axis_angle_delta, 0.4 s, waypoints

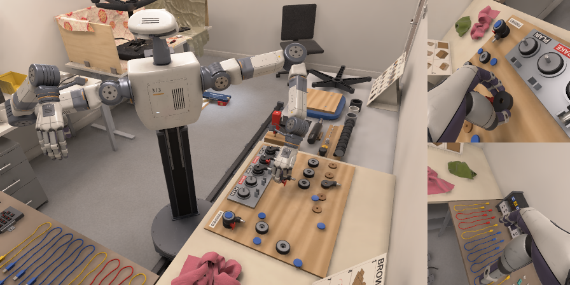R 379 -365 416, 0 0 -100, 100 0 0, 96, tips 15 -12 123, 21 106 124, 4 106 125, -13 107 122, -28 104 102. L 395 393 85, 2 3 -100, -64 76 1, 32, tips 16 -23 124, 24 -70 125, 7 -69 125, -10 -42 56, -22 -42 51. Base. Camera 1268 -71 959, -80 17 -58, 25 97 -5

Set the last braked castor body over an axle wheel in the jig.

right position: 0.0 0.0 0.0
left position: -4.4 -7.0 0.1; rotation: -0.43 0.36 0.83 2.6; gripper: 1.8; thumb: 0.1 -1.9 -0.5; index: -0.1 1.0 -0.2; middle: 0.0 1.0 -0.3; ring: -0.1 0.0 0.0; little: 0.1 0.1 0.1
base: 0.0 0.0 0.0
